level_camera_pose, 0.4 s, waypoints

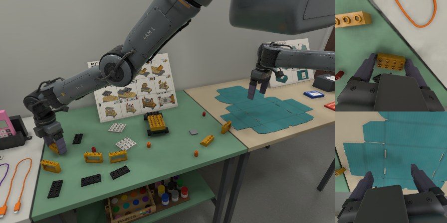R 444 434 894, 0 100 0, 80 0 60, 94. L -450 532 612, 0 100 0, -85 0 53, 74. Base. Camera 1332, 0 51 86, 100 0 0
R611609474500600500580500560094 L388633403500600500415500553074 B500500500

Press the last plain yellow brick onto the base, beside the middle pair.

R611608474 L388633403500600500415500553052
